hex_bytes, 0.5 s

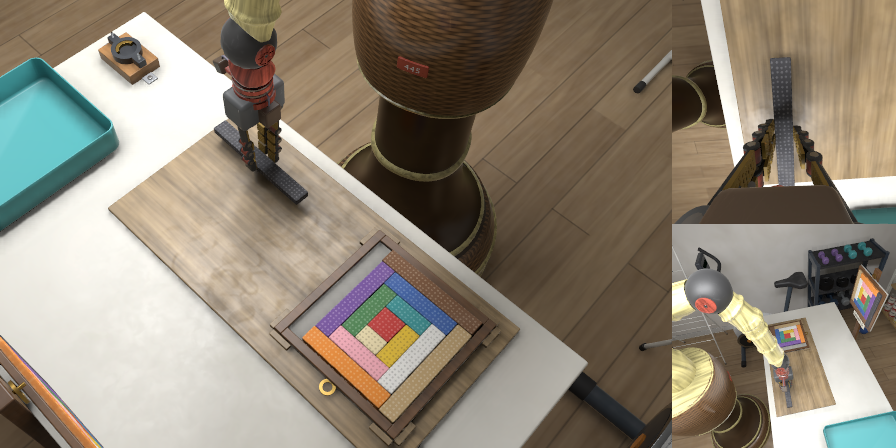R -103 1030 761, 0 100 0, -71 -1 -70, 28. Base. Camera 1093, 3 86 52, 100 -3 0

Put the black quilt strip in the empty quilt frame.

AC28A36E47F67EFC11D77800800800
